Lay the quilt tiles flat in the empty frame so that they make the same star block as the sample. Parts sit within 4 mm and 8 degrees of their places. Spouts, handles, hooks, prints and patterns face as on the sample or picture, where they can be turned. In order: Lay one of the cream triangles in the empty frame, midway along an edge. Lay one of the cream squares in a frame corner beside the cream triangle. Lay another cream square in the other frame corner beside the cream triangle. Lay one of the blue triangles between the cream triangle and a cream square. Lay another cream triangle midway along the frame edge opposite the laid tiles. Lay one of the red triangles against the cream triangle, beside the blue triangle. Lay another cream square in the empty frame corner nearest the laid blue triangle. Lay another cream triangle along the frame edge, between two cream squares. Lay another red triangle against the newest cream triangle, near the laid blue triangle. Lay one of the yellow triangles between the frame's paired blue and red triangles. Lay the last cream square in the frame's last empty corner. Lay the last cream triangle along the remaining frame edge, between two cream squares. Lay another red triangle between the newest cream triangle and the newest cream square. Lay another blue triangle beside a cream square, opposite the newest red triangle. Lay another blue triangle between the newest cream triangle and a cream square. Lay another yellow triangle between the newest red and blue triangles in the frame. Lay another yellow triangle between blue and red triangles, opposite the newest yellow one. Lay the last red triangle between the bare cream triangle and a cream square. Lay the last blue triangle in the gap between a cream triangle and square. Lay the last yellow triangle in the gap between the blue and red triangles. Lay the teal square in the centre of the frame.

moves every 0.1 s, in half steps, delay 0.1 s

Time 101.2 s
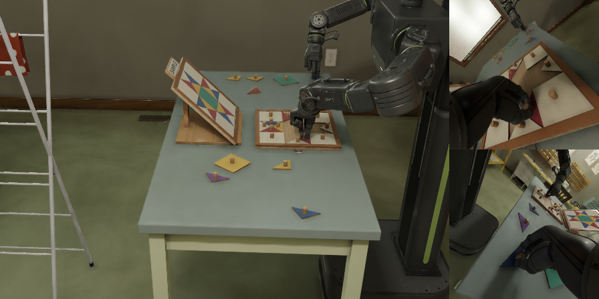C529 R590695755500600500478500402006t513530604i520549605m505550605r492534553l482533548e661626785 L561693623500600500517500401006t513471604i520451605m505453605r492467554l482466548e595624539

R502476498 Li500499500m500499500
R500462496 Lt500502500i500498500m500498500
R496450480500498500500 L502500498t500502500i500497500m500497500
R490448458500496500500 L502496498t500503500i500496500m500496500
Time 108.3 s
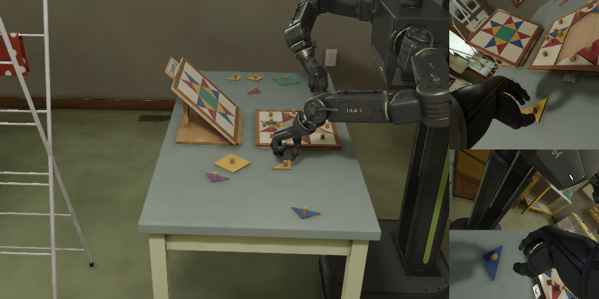C529 R581686693499600499564500423024t512521605i520558605m505557605r492534555l482533550e593628776 L543690586500600500582500443025t512479604i520442605m505442605r492467555l483467550e619626531

R518524530
R510520516
R506516508500496500500
hold
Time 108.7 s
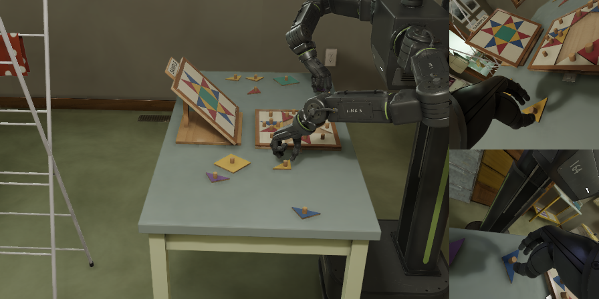C529 R585689700500600500572500431024t512521605i520558605m505557605r492534555l482533550e597629778 L543690586500600500582500443025t512479604i520442605m505442605r492467555l483467550e619626531

hold
hold
hold
R500512498t501503500i500498500m500497500
R500520498t501506500i500496500m500495500
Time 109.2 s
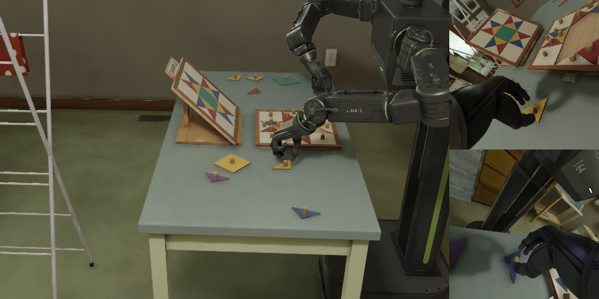C529 R585690700500600500573500432024t512521605i520558605m505557605r492534555l482533550e597629778 L543690586500600500582500443025t512479604i520442605m505442605r492467555l483467550e619626531

R500526498
R502526500t500505500i500496500m500495500
R502522500t500504500i500496500m500495500
Rt500504500i500496500m500495500
